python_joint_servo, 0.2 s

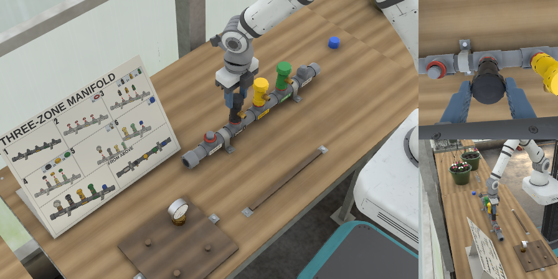R joints -20 36 106 0 38 25, 550 174 157, -1 -1 -100, -9 -100 1, 42. Torso joints 590. Base. Camera -48 947 1228, 41 -46 -79, -75 -67 0
arm.servo_j([-0.343, 0.628, 1.857, -0.006, 0.666, 0.442])
arm.gripper.move(0.042)
torso.move(0.590)
base.move(0.000, 0.000, 0.000)

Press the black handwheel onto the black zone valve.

arm.servo_j([-0.343, 0.644, 1.857, -0.007, 0.649, 0.443])
arm.gripper.move(0.032)
